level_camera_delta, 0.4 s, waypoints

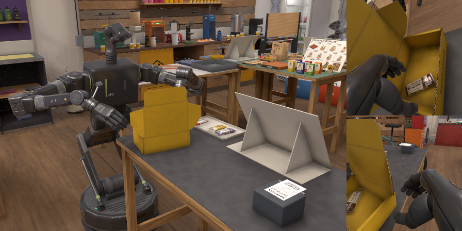R -237 495 1352, 62 75 25, 58 -21 -79, 44, tips 15 18 124, 21 76 125, 4 77 126, -13 76 122, -28 79 109. L -13 514 1491, 1 100 0, 49 0 87, 72, tips 15 -3 124, 21 -90 125, 4 -90 125, -12 -92 121, -27 -92 108. Base. Camera 643, -1 32 95, 100 2 0

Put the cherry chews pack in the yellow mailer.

R500499501500500500501t500500500i500500500r500500500l500500500 L553496595500447500501t500500500i500500500m500500500r500500500l500499500 B500500500
